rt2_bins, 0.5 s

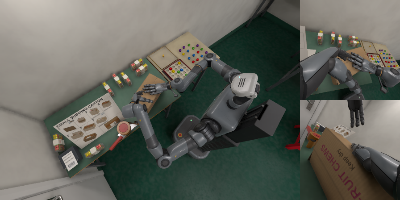R 532 143 922, 34 33 -88, 65 59 47, 27, tips 52 105 73, 33 143 96, 6 153 101, -22 144 97. L 502 266 1097, -35 -74 -58, -92 15 36, 96, tips 17 13 121, 29 -106 123, 6 -107 124, -18 -107 121. Base. Camera 208 538 1968, 27 -29 -92, -76 -65 -2

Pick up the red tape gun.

0 128 128 128 128 128 128 188 128 128 129 128 128 128 128 129 126 128 128 128 129 181 98 134 113 133 71 128 116 130 126 145 129 128 144 128 130 142 128 128 128 128
